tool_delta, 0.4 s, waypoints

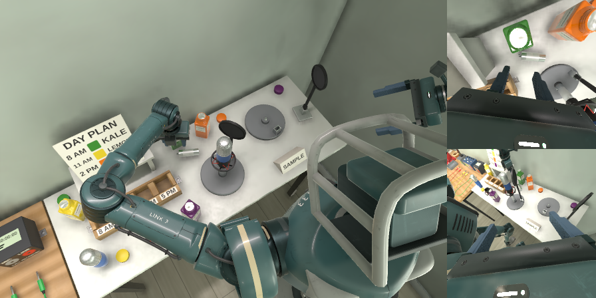R 414 629 414, -77 62 12, 18 4 98, 110. L -144 910 461, 0 100 6, 100 0 0, 48. Base. Camera 1040, 2 90 43, 100 -2 0

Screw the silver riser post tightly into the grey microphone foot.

R500500500 L502516506499504450500 B500500500
